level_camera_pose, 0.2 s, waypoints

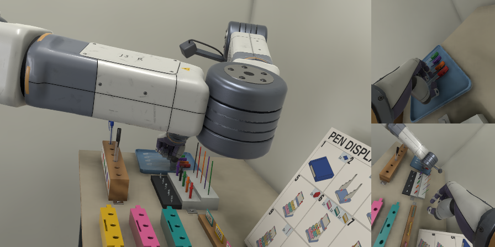R 103 242 982, 0 100 0, 4 0 100, 3, tips 15 34 124, 16 60 125, 6 44 74, -10 40 66, -21 39 60. L 16 462 1354, -10 98 14, 11 16 -98, 3, tips 17 -33 106, 18 -61 108, 6 -43 74, -10 -40 66, -21 -39 60. Camera 1245, 3 23 97, 99 -13 0
R526561496500600500504500600003t500500500i500500500m500500500r500500500l500500500 L504616589490598514511516402003t500500500i500500500m500500500r500500500l500500500

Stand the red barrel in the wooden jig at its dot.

Ri500501500 L504616587490598514511515402003
